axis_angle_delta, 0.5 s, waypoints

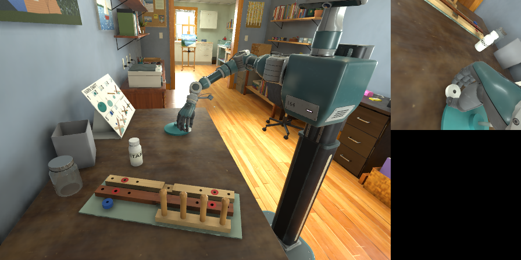R 343 -445 832, 1 1 -100, 76 65 1, 30, tips 16 24 126, 21 69 126, 3 69 127, -12 82 122, -28 84 110. Base. Camera 712 452 1318, -37 -81 -46, -91 40 3

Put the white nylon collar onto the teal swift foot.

position: 2.0 -5.3 7.5; rotation: 0.01 0.01 -1.00 7.5; gripper: 1.6; thumb: 0.0 2.0 -0.5; index: 0.0 -0.9 -0.2; middle: 0.1 -0.8 -0.3; ring: 0.0 0.0 0.0; little: 0.0 0.0 0.0
base: 0.0 -0.1 0.0
